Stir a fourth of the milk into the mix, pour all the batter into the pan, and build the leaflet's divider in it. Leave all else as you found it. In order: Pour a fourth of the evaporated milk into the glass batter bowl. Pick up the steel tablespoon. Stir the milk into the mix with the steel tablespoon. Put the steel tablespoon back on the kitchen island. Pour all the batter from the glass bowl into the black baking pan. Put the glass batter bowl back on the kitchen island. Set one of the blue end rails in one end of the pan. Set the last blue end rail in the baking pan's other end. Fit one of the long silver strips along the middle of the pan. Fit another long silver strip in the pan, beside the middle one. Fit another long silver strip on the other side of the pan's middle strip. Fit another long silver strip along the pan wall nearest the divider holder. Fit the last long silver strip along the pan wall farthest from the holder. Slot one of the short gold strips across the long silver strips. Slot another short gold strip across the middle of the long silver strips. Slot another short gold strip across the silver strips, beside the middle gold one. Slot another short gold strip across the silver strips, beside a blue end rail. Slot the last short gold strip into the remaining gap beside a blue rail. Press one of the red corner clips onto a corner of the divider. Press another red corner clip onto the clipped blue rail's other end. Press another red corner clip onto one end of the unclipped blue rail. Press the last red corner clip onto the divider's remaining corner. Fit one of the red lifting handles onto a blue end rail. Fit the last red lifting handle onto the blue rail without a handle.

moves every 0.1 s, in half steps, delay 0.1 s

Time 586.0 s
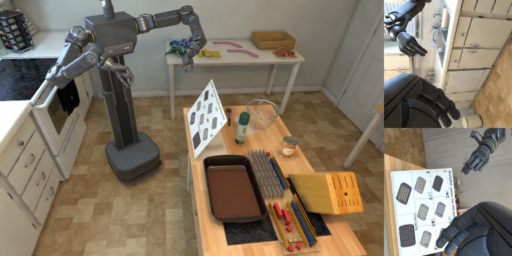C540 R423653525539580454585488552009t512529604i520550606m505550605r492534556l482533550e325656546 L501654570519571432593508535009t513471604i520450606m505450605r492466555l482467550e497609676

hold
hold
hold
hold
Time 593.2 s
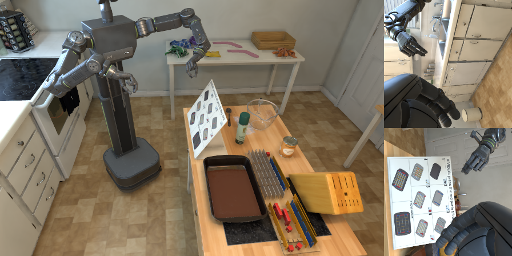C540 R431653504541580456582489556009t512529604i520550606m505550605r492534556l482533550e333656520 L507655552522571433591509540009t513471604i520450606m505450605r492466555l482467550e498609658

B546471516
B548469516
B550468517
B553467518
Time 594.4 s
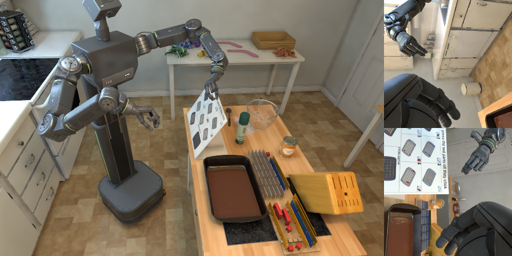C540 R466653436548580463572489568009t512529604i520550606m505550605r492534556l482533550e365656436 L533655496533571438584508554009t513471604i520450606m505450605r492466555l482467550e507608599

B554466519
B553466518
B551467517
B549469516
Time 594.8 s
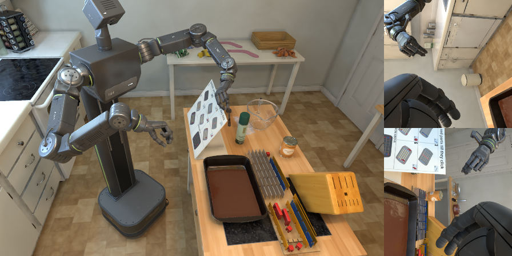C540 R480653414550580466568489572009t512529604i520550606m505550605r492534556l482533550e380656408 L544655477536571440581508558009t513471604i520450606m505450605r492466555l482467550e512608579

B546471516
B543473515
B540474514
B537476512
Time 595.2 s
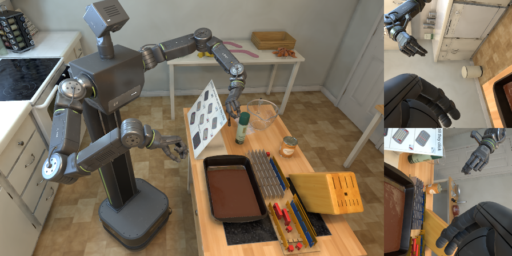C540 R494653395551580468565488575009t512529604i520550606m505550605r492534556l482533550e394656385 L554655462539571442578508562009t513471604i520450606m505450605r492466555l482467550e518608562

B533479511
B529481510
B525484509
B521486507
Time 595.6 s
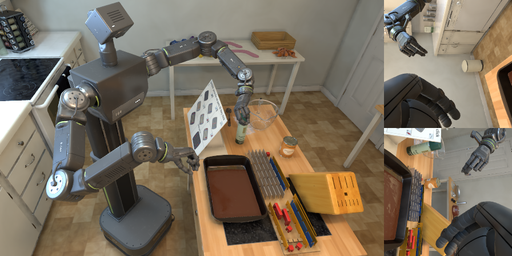C540 R504653382552580470562488578009t512529604i520550606m505550605r492534556l482533550e404656368 L562655451541571443576508565009t513471604i520450606m505450605r492466555l482467550e522608550

B517489505
B513492504
B508495503
hold
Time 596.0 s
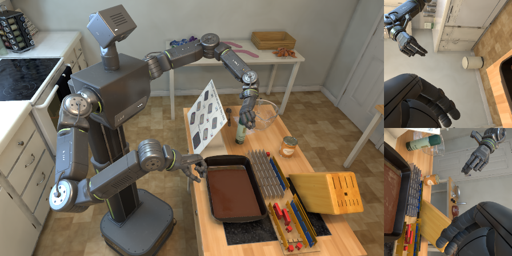C540 R509653375553580471561488579009t512529604i520550606m505550605r492534556l482533550e410656360 L566655445542571444574508566009t513471604i520450606m505450605r492466555l482467550e524608544

B502496505
B505490513
B508483524
B512475535
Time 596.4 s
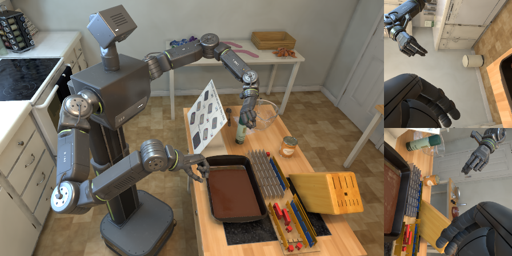C540 R511652376554580472559489580009t512529604i520550606m505550605r492534556l482533550e412656357 L567654447543571444573509568009t513471604i520450606m505450605r492466555l482467550e523608543

B516468544
B520461553
B523456560
B525452567
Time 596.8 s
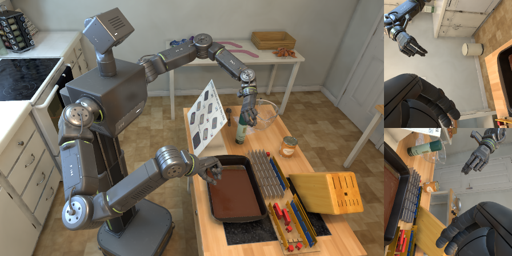C540 R523653374557580479549489587009t512529604i520550606m505550605r492534556l482533550e427656344 L569655451550571450564508576009t513471604i520450606m505450605r492466555l482467550e514608541

B527449572
B529446577
B531443579
B532442580
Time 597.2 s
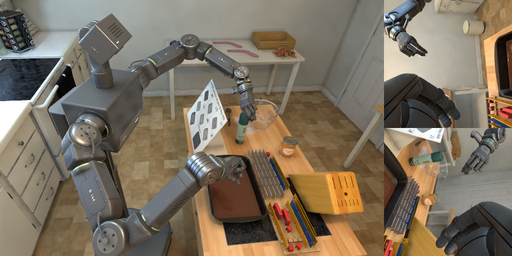C540 R542652376560580491529489595009t512529604i520550606m505550605r492534556l482533550e455656326 L571654461559571462546509588009t513471604i520450606m505450605r492466555l482467550e497609537

B531443580
B530445579
B529446575
B527449571
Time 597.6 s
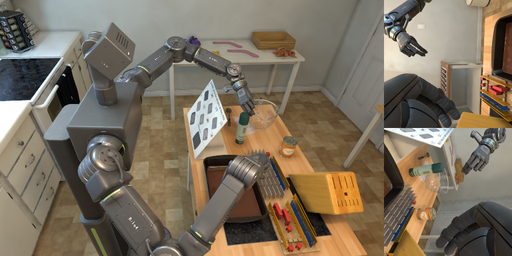C540 R563653381560580506505488599009t512529604i520550606m505550605r492534556l482533550e490656313 L571655471566571478524508597009t513471604i520450606m505450605r492466555l482467550e481609528

B524454565
B522459558
B519464549
B515470541
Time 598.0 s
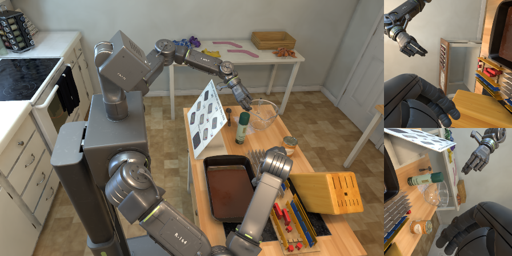C540 R579653390558580518486488598009t512529604i520550606m505550605r492534556l482533550e521656309 L569655480570571491504508600009t513471604i520450606m505450605r492466555l482467550e469608518

B511478531
B507485521
B503493510
hold
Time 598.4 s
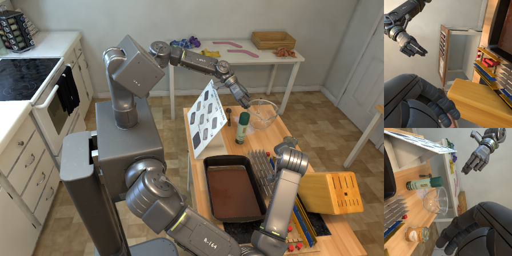C540 R586653396556580523476488596009t512529604i520550606m505550605r492534556l482533550e537656309 L567655484570571498494508599009t513471604i520450606m505450605r492466555l482467550e464608513

hold
hold
hold
hold
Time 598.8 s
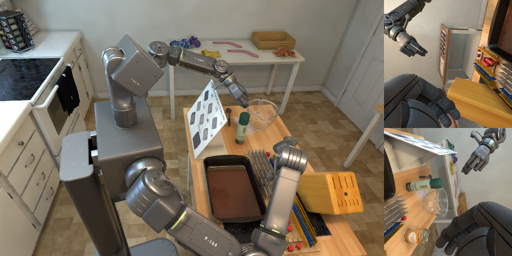C540 R586652397556580523476489596009t512529604i520550606m505550605r492534556l482533550e537656309 L566655485570571498494509599009t513471604i520450606m505450605r492466555l482467550e464608512

hold
hold
hold
hold
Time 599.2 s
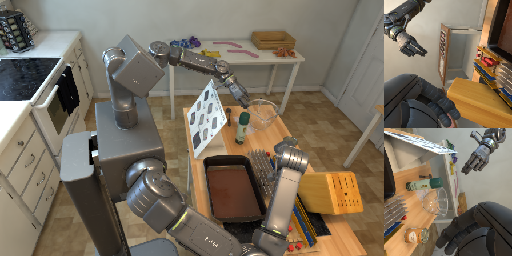C540 R586653397556580524476489596009t512529604i520550606m505550605r492534556l482533550e537656309 L567655484570571498494508599009t513471604i520450606m505450605r492466555l482467550e464608512

hold
hold
hold
hold
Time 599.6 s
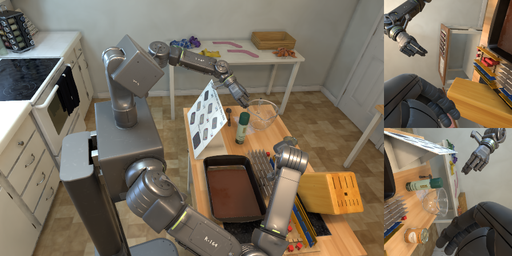C540 R586653397556580523476489596009t512529604i520550606m505550605r492534556l482533550e537656309 L567655485570571498494509599009t513471604i520450606m505450605r492466555l482467550e464608512

hold
hold
hold
hold
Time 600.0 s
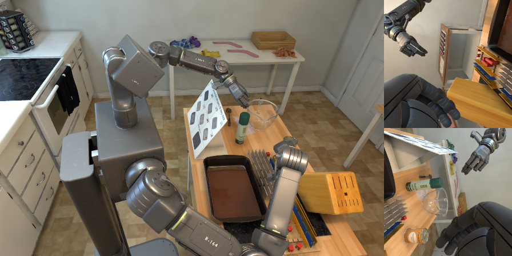C540 R586653397556580524476489596009t512529604i520550606m505550605r492534556l482533550e537656309 L567655484570571498494508599009t513471604i520450606m505450605r492466555l482467550e464608512

hold
hold
hold
hold
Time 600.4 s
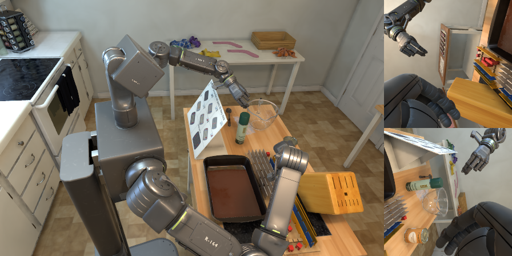C540 R586653397556580524476489596009t512529604i520550606m505550605r492534556l482533550e537656309 L567655485570571498494508599009t513471604i520450606m505450605r492466555l482467550e464608512

hold
hold
hold
hold
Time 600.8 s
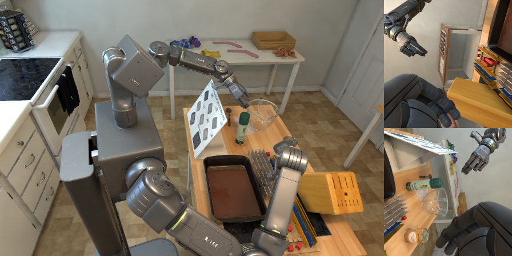C540 R586653397556580524476489596009t512529604i520550606m505550605r492534556l482533550e537656309 L567655484570571498494508599009t513471604i520450606m505450605r492466555l482467550e464608512

hold
hold
hold
hold
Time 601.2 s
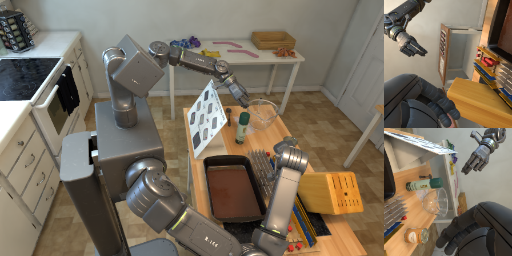C540 R586653397556580524476489596009t512529604i520550606m505550605r492534556l482533550e537656309 L567655485570571498494508599009t513471604i520450606m505450605r492466555l482467550e464608512

hold
hold
R497498501
R491496509504496502500
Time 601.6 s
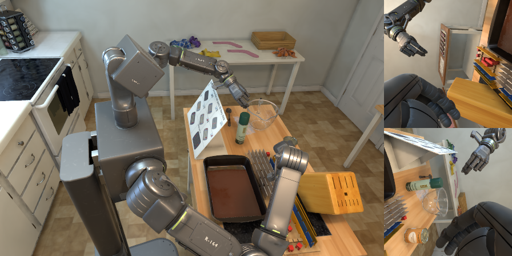C540 R586653397556580524476489596009t512529604i520550606m505550605r492534556l482533550e537656309 L567655485570571498494508599009t513471604i520450606m505450605r492466555l482467550e464608512

R482490525510488502500e506492505
R469482545519480506500e508488506
R453472565529472509500e512480508
R442462581539468515500e515476511
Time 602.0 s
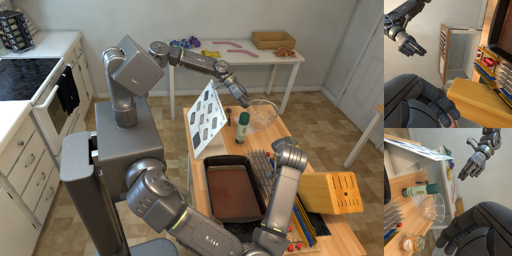C540 R584651401553579530471484594009t512528604i520550606m505550605r492534556l482533550e538655310 L567655484570571498494508599009t513471604i520450606m505450605r492466555l482467550e464608512

R434448589549468522500e518470513
R435436591557470530500e520464514
R445426587562480537500e520460514
R467422577565492547500e519456515
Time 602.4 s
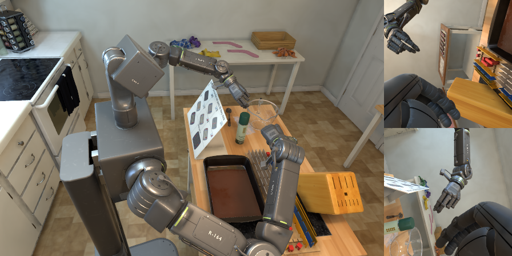C540 R573643417536573558458457580009t512528604i520550606m505550605r492534556l482533550e541650311 L567655485570571498494508599009t513471604i520450606m505450605r492466555l482467550e464609512

R499428565561510554500e518450513
R537442550554530560500e518450515
R577468533544550564500e516448514
R613500512530568566500e512450512
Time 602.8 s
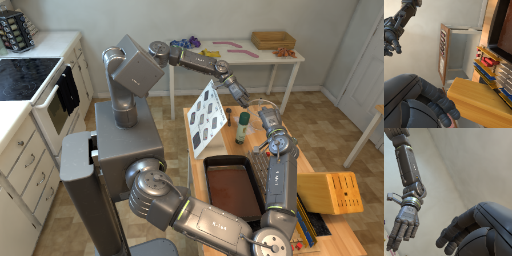C540 R570631430519555581477422558009t512528604i520550606m505550605r492534556l482533550e544641313 L567655485570571498494508599009t513471604i520450606m505450605r492466555l482467550e464608512

R639540484512582567500e509448509
R649578451493592565500e506446505
R644608418478598563500e506444505
R627626388464598561500e504442502 Le505504498
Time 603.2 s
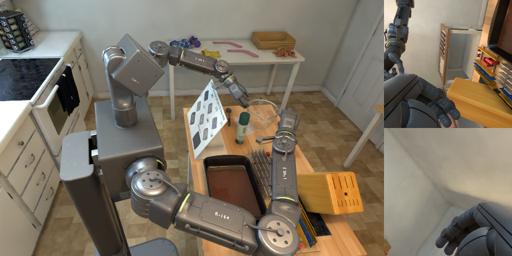C540 R592634430532556577532417546009t512528604i520550606m505550605r492534556l482533550e546632315 L567655485570571498494508599009t513471604i520450606m505450605r492466555l482467550e464608512

R603632364455592556500e501444503 Le505504498
R571624352450584552500e499448502
R543610351450574548500e497452501
R519592361453562545500e498462504
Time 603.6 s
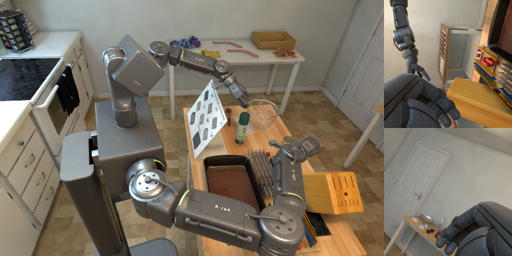C540 R612657408541582541578446531009t512528604i520550606m505550605r492534556l482533550e546623314 L567655485570571498494508599009t513471604i520450606m505450605r492466555l482467550e464608512

R503570381459550537500e499468506
R495548408469538530500e499474506
R492530439478524519500
R492514468
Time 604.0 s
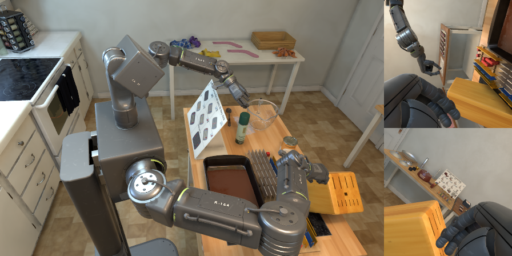C540 R614671386528595509595471513009t512528604i520550606m505550605r492534556l482533550e545618313 L567655484570571498494508599009t513471604i520450606m505450605r492466555l482467550e464608512

R495504487494506504500
hold
hold
hold
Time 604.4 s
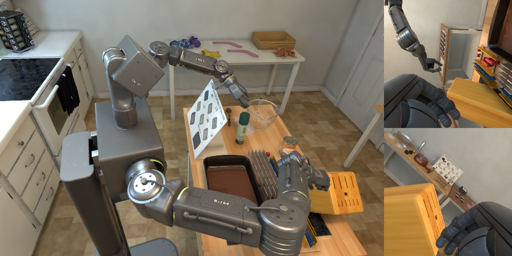C540 R614673382525597502596475509009t512528604i520550606m505550605r492534556l482533550e545617314 L567655484570571498494508599009t513471604i520450606m505450605r492466555l482467550e464608512

hold
L502498496
L518490490495492498500
L548478476484480493500
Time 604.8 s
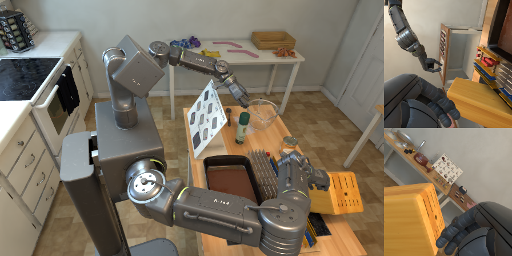C540 R614673382524597502597475509009t512528604i520550606m505550605r492534556l482533550e545616314 L567655484570571498494508599009t513471604i520450606m505450605r492466555l482467550e464608512

L586462460467464490500e556498477
L623454446455448488500e580498464
L648456439442430492500e599504450
L655474434434416501500e612514436
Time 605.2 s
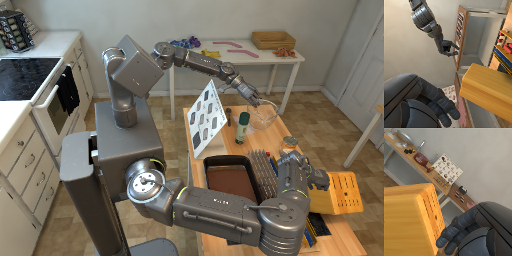C540 R613673382525597502597475509009t512528604i520550606m505550605r492534556l482533550e545616314 L580649479573568500478525594009t513471604i520450606m505450605r492466555l482467550e472608509

L645504431428406514500e615526425
L618542428428402529500e613534415
L580580420432404544500e606546410
L540604411440412554500e591548409
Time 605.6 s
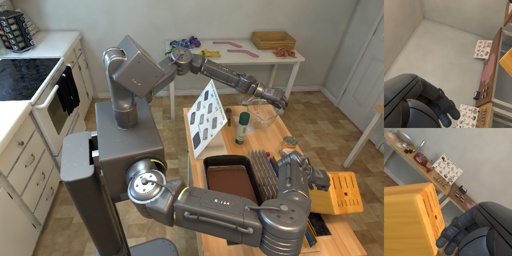C540 R614673382524597502597475509009t512528604i520550606m505550605r492534556l482533550e545616314 L605649468566574508435553554009t513471604i520450606m505450605r492466555l482467550e491610497

L506612408452426557500e576546414
L483600416463442553500e558536425
L474576431475460541500e542528442
L478544457487478525500
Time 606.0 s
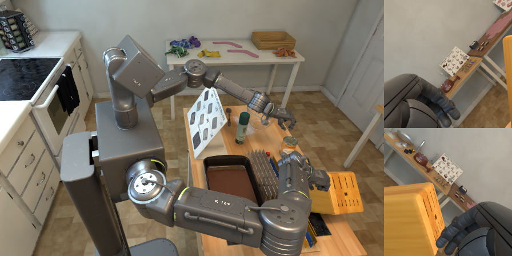C540 R614673382524597502597475509009t512528604i520550606m505550605r492534556l482533550e545616314 L609667454535593505406535502009t513471604i520450606m505450605r492466555l482467550e504617483

hold
hold
L496500500499500502500
hold
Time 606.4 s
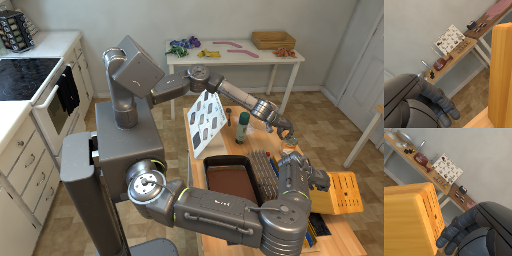C540 R614673382524597502597475509009t512528604i520550606m505550605r492534556l482533550e545616314 L607673448525597502403525491009t513471604i520450606m505450605r492466555l482467550e507619479

hold
hold
hold
hold
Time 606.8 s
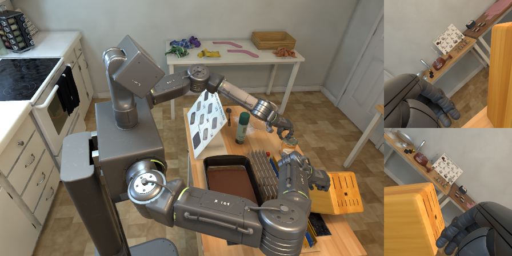C540 R614673382524597502597475509009t512528604i520550606m505550605r492534556l482533550e545616314 L607673448524597502403524491009t513471604i520450606m505450605r492466555l482467550e507619479

hold
hold
hold
hold
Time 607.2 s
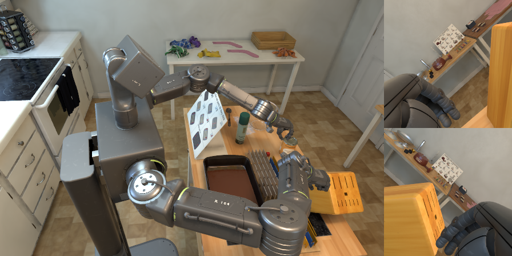C540 R614673382524597502597475509009t512528604i520550606m505550605r492534556l482533550e545616314 L607673448524597502403524491009t513471604i520450606m505450605r492466555l482467550e507619479

hold
hold
hold
hold
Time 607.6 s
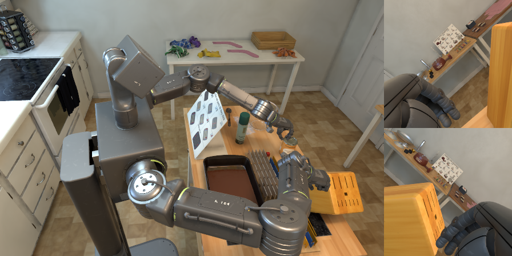C540 R614673382524597502597475509009t512528604i520550606m505550605r492534556l482533550e545616314 L607673448524597502403524491009t513471604i520450606m505450605r492466555l482467550e507619479

hold
hold
hold
hold
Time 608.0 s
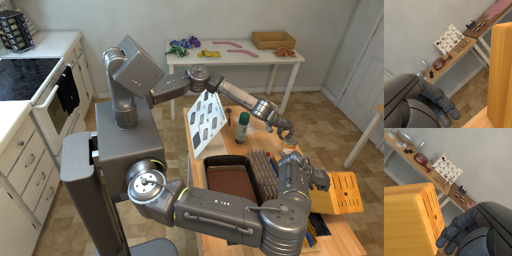C540 R614673382524597502597475509009t512528604i520550606m505550605r492534556l482533550e545616314 L607673448524597502403524491009t513471604i520450606m505450605r492466555l482467550e507619479

hold
hold
hold
hold
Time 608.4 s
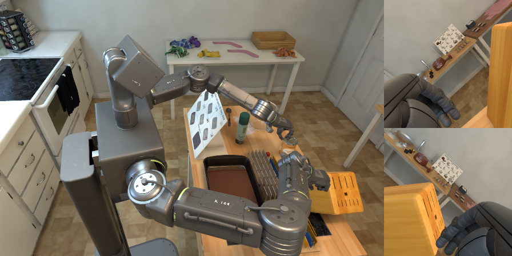C540 R614673382524597502597475509009t512528604i520550606m505550605r492534556l482533550e545616314 L607673448524597502403524491009t513471604i520450606m505450605r492466555l482467550e507619479

hold
hold
hold
hold
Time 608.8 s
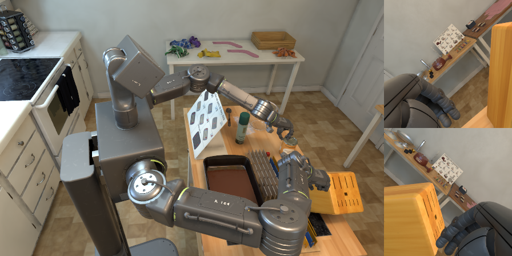C540 R614673382524597502597475509009t512528604i520550606m505550605r492534556l482533550e545616314 L607673448524597502403524491009t513471604i520450606m505450605r492466555l482467550e507619479

hold
hold
hold
hold
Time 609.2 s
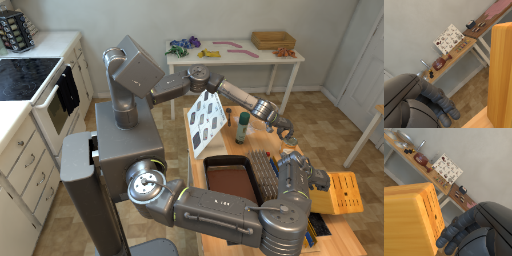C540 R614673382524597502597475509009t512528604i520550606m505550605r492534556l482533550e545616314 L607673448524597502403524491009t513471604i520450606m505450605r492466555l482467550e507619479

hold
hold
hold
hold
